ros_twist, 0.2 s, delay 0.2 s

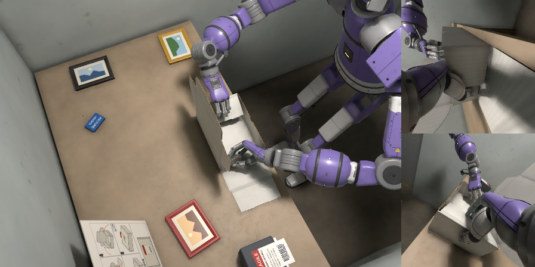R 475 -74 867, 0 19 -98, 2 98 19, 48, tips 15 11 124, 21 73 125, 4 75 125, -12 72 121. L 522 129 833, 80 -7 -60, 9 100 1, 0, tips 15 -37 124, 21 -49 125, 4 -50 125, -13 -48 121. Base. Camera 835 549 2092, -18 -41 -90, -91 41 0

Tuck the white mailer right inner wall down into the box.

right_twist: {linear: {x: 0.001, y: -0.014, z: -0.045}, angular: {x: -0.09, y: 0.02, z: 0.04}}
right_gripper: {position: 0.028}
right_thumb: {thumb_x: 0.000, thumb_y: 0.011, thumb_z: -0.001}
right_index: {index_x: 0.000, index_y: -0.006, index_z: -0.001}
right_middle: {middle_x: 0.000, middle_y: -0.005, middle_z: -0.001}
right_ring: {ring_x: 0.000, ring_y: 0.000, ring_z: 0.000}
left_twist: {linear: {x: 0.000, y: 0.000, z: 0.000}, angular: {x: 0.00, y: 0.00, z: 0.00}}
left_gripper: {position: 0.000}
left_thumb: {thumb_x: 0.000, thumb_y: 0.000, thumb_z: 0.000}
left_index: {index_x: 0.000, index_y: 0.000, index_z: 0.000}
left_middle: {middle_x: 0.000, middle_y: 0.000, middle_z: 0.000}
left_ring: {ring_x: 0.000, ring_y: 0.000, ring_z: 0.000}
cmd_vel: {linear: {x: 0.000, y: 0.000}, angular: {z: 0.00}}
